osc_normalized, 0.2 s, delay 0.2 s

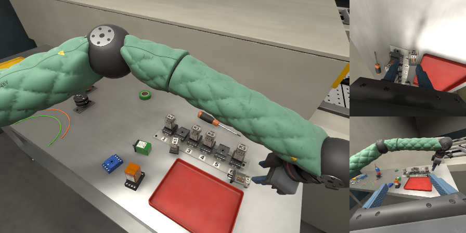R 591 -187 265, 38 92 -9, 92 -39 -2, 110. L 945 99 102, -9 44 -89, -76 -61 -23, 44. Camera 630 -95 564, 20 70 -68, 97 -25 2

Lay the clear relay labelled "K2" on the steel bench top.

[0.000, 0.000, 0.000, 0.000, 0.000, 0.000, -1.00, 0.024, -0.053, -0.017, 0.090, 0.069, 0.102, 0.19]
